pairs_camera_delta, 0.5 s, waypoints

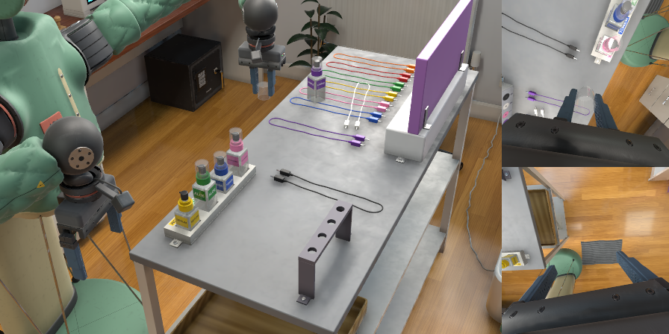R -258 137 1058, 4 82 58, -32 56 -76, 110. L 33 -201 1616, 5 81 58, -93 -18 33, 32. Base. Camera 998, -4 -82 -58

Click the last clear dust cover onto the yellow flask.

R: position x=+0 y=+1 z=+0 | L: position x=-104 y=+106 z=-120 rotation rx=-0.3 ry=-0.1 rz=+0.2 grip=-10 | base forward=+0 left=+0 turn_left=+0.0
